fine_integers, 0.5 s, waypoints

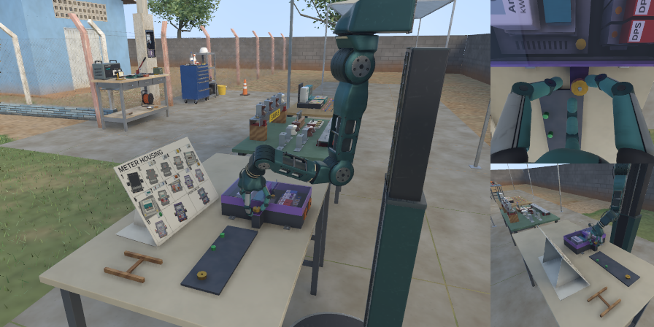R 371 81 78, 0 -13 -99, -87 49 -6, 41, tips 0 -27 152, 28 16 153, -23 14 152. Base. Camera 7 1110 646, 34 -88 -34, -93 -36 0
37078,8117,7797,15430,-26540,1676,4081,0,-2687,15223,2781,1606,15306,-2350,1357,15195,0,0,0

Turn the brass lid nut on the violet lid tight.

34643,7759,7766,15546,-26581,1621,3690,0,-2710,15231,2322,1298,15231,-2356,1372,15191,-3,0,4
